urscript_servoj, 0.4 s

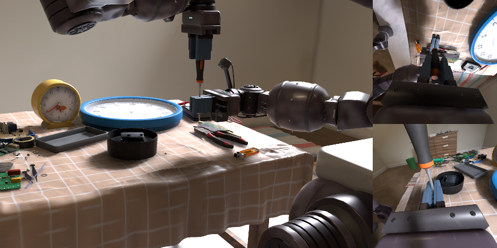R joints 59 18 -16 84 105 -61 88, 657 50 571, -1 100 1, 100 1 0, 2. L joints 99 48 -53 115 66 -102 -9, 658 45 696, -2 -2 -100, 100 0 -2, 19. Torso joints 6. Camera -236 610 812, 83 -50 -27, -50 -86 4
servoj([1.0300, 0.3095, -0.2823, 1.4703, 1.8260, -1.0679, 1.5387]) # right
rq_move(249) # right
servoj([1.7344, 0.8415, -0.9321, 1.9989, 1.1573, -1.7745, -0.1655]) # left
rq_move(202) # left
set_torso([0.006])

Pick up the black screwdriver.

servoj([1.0301, 0.3101, -0.2827, 1.4719, 1.8225, -1.0672, 1.5299]) # right
rq_move(156) # right
servoj([1.7339, 0.8420, -0.9318, 1.9991, 1.1552, -1.7729, -0.1660]) # left
rq_move(254) # left
